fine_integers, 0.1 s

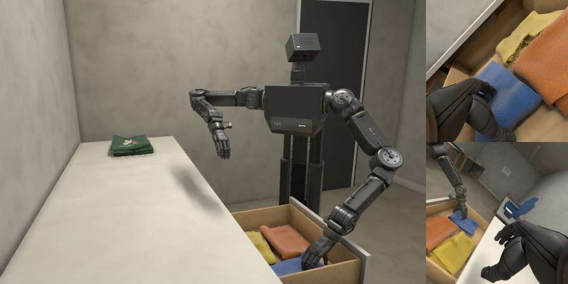R 406 -193 1008, 14 15 -98, 66 72 21, 53, tips 13 7 105, 18 72 105, 3 73 105, -10 73 102, -24 75 92. L 490 228 682, -3 2 -100, -75 66 3, 76, tips 13 3 105, 18 -86 104, 3 -85 104, -11 -81 102, -23 -82 89. Base. Camera 1463 415 1372, -82 -52 -24, -53 85 -2
40561,-19315,100789,10991,28459,2984,5302,1262,665,10466,1774,7192,10520,322,7261,10519,-1037,7280,10222,-2360,7536,9164,48996,22758,68199,12935,-28465,-467,7591,1259,282,10454,1789,-8638,10400,323,-8500,10435,-1074,-8150,10220,-2304,-8189,8895,0,0,0

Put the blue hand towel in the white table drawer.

40556,-19331,100790,10991,28459,2975,5357,1274,633,10466,1770,7173,10520,320,7267,10514,-1043,7304,10222,-2362,7551,9183,48950,22807,68580,12928,-28461,-479,8060,1264,703,10456,1779,-8654,10479,420,-9077,10399,-1072,-8606,10218,-2304,-8510,8777,4,-16,-1
